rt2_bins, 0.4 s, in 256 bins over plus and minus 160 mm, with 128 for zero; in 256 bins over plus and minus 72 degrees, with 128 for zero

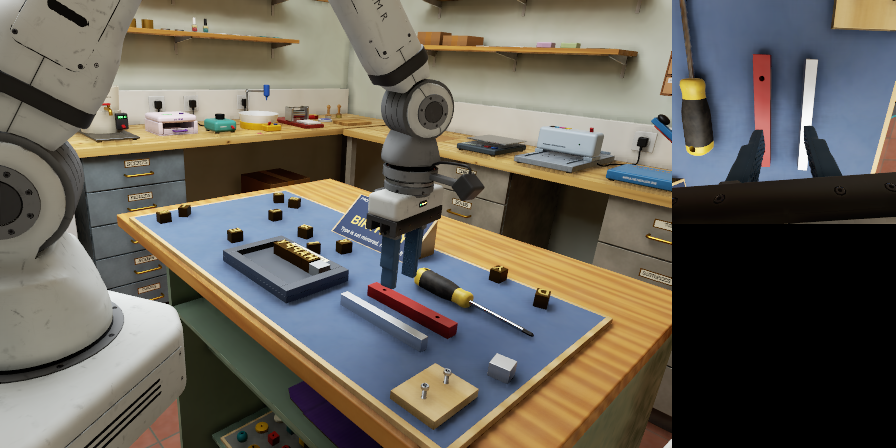R 342 -329 82, 0 0 -100, -92 39 0, 40. Base. Camera -251 -420 360, 90 28 -33, 32 -95 5

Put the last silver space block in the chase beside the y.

0 94 63 125 128 128 133 163 128 128 128
